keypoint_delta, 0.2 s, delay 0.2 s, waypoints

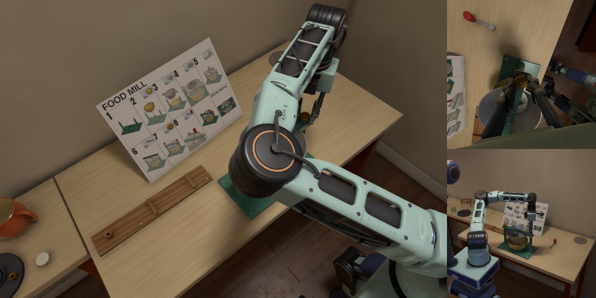R 177 647 552, 0 100 -1, 93 0 -38, 28. Base. Camera 850, -7 82 57, 100 8 0

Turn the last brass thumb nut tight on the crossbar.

R500502500489500505514500495 B500500500
